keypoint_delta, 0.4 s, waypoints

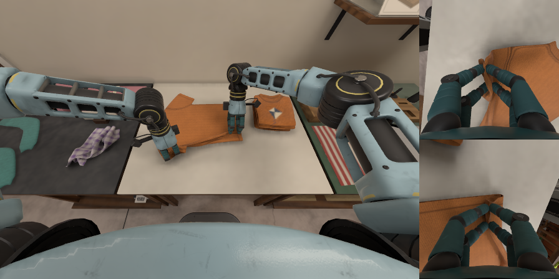R 107 482 356, 2 90 -43, 4 -43 -90, 0, tips 19 -7 131, 19 7 132, -19 5 132, -19 -9 131. L -141 459 242, 1 100 -1, -43 2 90, 0, tips 19 1 130, 19 -14 130, -19 -5 132, -19 11 132. Base. Head 0 57. Camera 513, 0 84 54, 100 0 0

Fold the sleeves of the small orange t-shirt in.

R500500500t500533477i500453457m500456457r500544460 L497492532504500492500498490t500470477i500544465m500544457r500454461 B500500500
